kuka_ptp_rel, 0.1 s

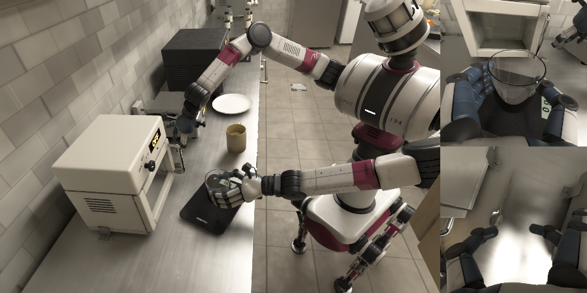R joints 138 35 20 75 111 44 -47, 715 -473 84, 40 -25 -88, -36 -93 10, 50, tips 0 -35 130, 23 100 132, 0 33 132, -23 100 132. L joints 110 4 53 75 -40 17 67, 728 -166 97, 59 -77 -25, -79 -61 0, 72, tips 0 48 145, 23 -41 147, 0 -43 147, -23 -42 147. Torso joints 181. Camera 1036 310 718, -44 -64 -63, -79 60 -6

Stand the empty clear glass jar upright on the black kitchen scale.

R: PTP_REL {A1 0.08, A2 0.05, A3 -0.04, A4 0.09, A5 -0.04, A6 -0.03, A7 0.03}
R: GRIP(50.3)
L: PTP_REL {A1 0.25, A2 -0.10, A3 -0.17, A4 0.19, A5 0.35, A6 0.14, A7 -0.09}
L: GRIP(57.6)
